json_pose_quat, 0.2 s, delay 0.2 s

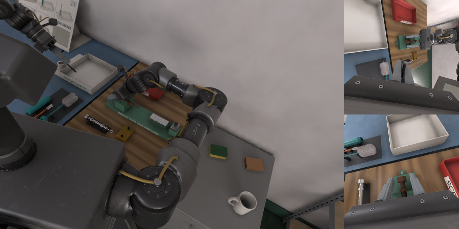R 561 41 68, 19 64 -75, 96 -28 0, 42. L 550 239 200, -2 -71 -71, -51 -60 61, 5. Base. Camera -79 -260 790, 64 2 -76, 21 -96 16
{"right": {"position": [0.561, 0.041, 0.068], "rotation": [0.211, -0.748, -0.560, -0.286], "gripper": 0.042}, "left": {"position": [0.550, 0.239, 0.200], "rotation": [0.371, 0.889, -0.250, 0.095], "gripper": 0.005}, "base": [0.000, 0.000, 0.000]}

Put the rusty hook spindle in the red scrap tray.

{"right": {"position": [0.562, 0.041, 0.064], "rotation": [0.211, -0.748, -0.560, -0.287], "gripper": 0.002}, "left": {"position": [0.550, 0.239, 0.201], "gripper": 0.000}}
